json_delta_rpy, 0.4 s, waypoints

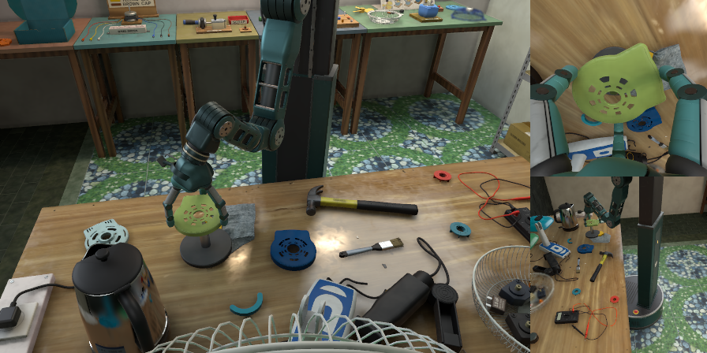R 443 -112 128, -5 2 -100, -74 68 5, 129, tips 0 -73 153, 62 36 154, -63 36 154. Base. Camera 1096 265 766, -77 -24 -59, -30 95 0

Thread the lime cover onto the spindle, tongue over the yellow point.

{"arm": {"position": {"x": -1.2, "y": 5.3, "z": -35.9}, "rotation": {"roll": -0.3, "pitch": -0.5, "yaw": 1.0}, "grip": 0.77, "thumb": {"thumb_x": 0.0, "thumb_y": 9.9, "thumb_z": 1.4}, "index": {"index_x": -12.0, "index_y": -9.0, "index_z": 2.0}, "middle": {"middle_x": 12.0, "middle_y": -11.0, "middle_z": 2.0}}}
